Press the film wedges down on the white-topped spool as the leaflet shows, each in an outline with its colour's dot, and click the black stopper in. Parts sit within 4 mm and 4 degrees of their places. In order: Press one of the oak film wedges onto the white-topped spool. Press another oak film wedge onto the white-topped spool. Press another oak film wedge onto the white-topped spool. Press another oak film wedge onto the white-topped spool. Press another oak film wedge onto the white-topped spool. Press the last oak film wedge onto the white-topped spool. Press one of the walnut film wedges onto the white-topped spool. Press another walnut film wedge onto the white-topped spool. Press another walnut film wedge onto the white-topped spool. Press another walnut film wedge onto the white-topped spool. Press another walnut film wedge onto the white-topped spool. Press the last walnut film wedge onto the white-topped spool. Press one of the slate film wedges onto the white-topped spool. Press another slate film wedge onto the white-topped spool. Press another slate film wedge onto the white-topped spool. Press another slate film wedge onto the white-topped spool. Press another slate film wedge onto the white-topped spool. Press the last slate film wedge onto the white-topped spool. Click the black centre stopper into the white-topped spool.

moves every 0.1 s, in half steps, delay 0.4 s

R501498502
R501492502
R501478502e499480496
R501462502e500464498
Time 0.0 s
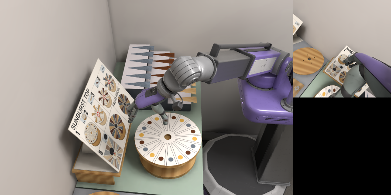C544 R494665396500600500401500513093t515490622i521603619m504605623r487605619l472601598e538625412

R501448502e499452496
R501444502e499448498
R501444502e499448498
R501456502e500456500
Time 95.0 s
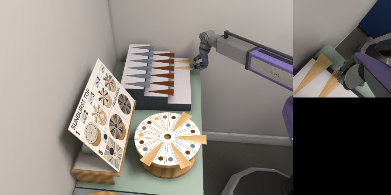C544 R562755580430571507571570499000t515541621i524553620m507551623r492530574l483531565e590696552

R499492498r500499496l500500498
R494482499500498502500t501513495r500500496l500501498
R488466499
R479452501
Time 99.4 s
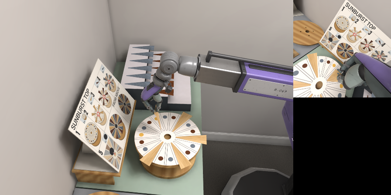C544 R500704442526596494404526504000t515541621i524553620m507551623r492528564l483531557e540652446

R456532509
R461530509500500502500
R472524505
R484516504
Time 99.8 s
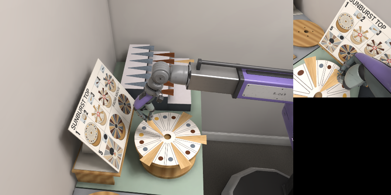C544 R492712439526596493404526504000t515541621i524553620m507551623r492528564l483531557e532659444

R493506502
Rt500512495i498495498
hold
hold
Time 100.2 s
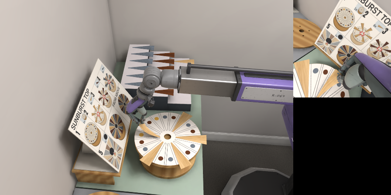C544 R484718441526596492404526504000t515541621i524553620m507551623r492528564l483531557e524664445

hold
R503498503
R505498503
hold
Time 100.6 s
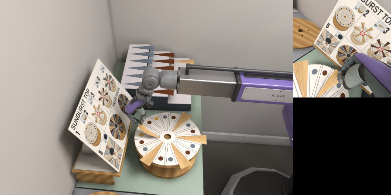C544 R483719441525596492403526504000t515541621i523553620m507551623r492528564l483531557e523665445

hold
hold
R493508502502494499500
R484520504504490499500
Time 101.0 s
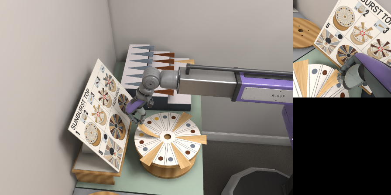C544 R484719441525596492403526504000t515541621i523553620m507551623r492528564l483531557e523665445

R483528504504490499500
R484528504
R487528503
R489528503
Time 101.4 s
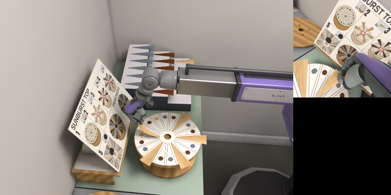C544 R483720441526596494403526502000t515541621i523553620m507551623r492528564l483531557e523665445

R491532502
R493530502
R493530502
R491528502
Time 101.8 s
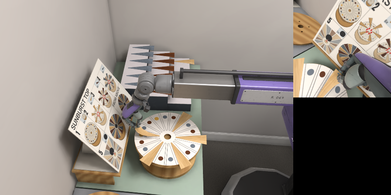C544 R479726442527596496404527499000t515541621i523553620m507551623r492528564l483531557e518670446

R496518501
hold
R502498500
hold
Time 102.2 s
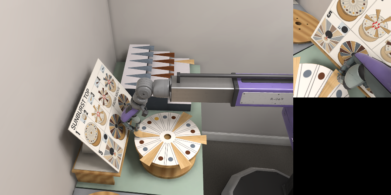C544 R477733442526596496404526499000t515541621i523553620m507551623r492528564l483531557e516676446

hold
Rt500506498i500497500m499495498r500500499
Rt500501500i501500500m500501500r500500499
Rt500499500i500501500r499500500
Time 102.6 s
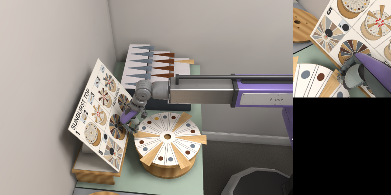C544 R477734442526596496404526499000t515541621i523553620m507551623r492528564l483531557e515678446

Rr499500500
Rt500499499i500503500m500501499r500500499
Rt500499500i500504501m500502500r500500499
Rt500495500i500505500m500506500r500500501l500500501
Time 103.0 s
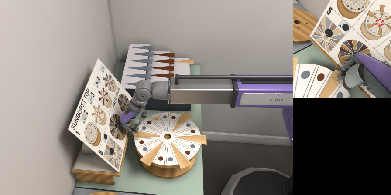C544 R477734442526596496404526499000t515540622i524554621m506552623r493528564l483531557e515678446

Rt500491500i500511501m500514500r500501506l500500502
Rt500491500i501512501m500517499l500500509
Ri501510501m499515499r499502509l500501507
Ri501508500m500504500r499501504l500500505
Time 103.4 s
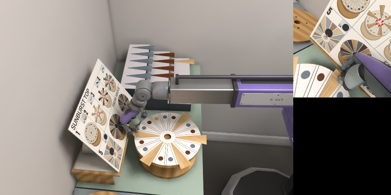C544 R476734442526596496404526499002t515539622i523558622m507553623r492528565l483531557e515678446

Ri500506500m500497500r499501503l500500502
R506504500499500510500i500506501m500495501r500501503l500500502
R512518501500502525500i500500501l500501502
R516522502501502527500i500497500r500501503l500501502
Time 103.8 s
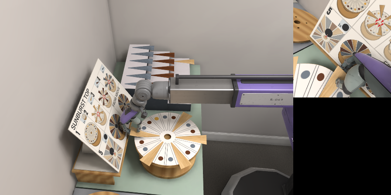C544 R477734442526596496404526499026t515530622i524569623m506571622r492530573l483531564e515678446

R510514501i500495499l500501505
R495492503500504506500
R478476505502508500500i500495500
R474466506504508501500i500498501
